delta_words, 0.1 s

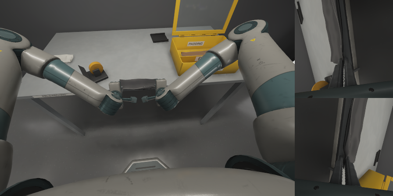R 56 528 459, -8 61 79, -6 -79 61, 7. L -158 526 441, -7 60 79, 6 80 -60, 4. Base. Head -6 54. Camera 1387, 0 82 58, 100 0 0

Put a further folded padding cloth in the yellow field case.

R down 1 tipaway 0 open 1 L down 3 near 2 tipnear 1 open 1
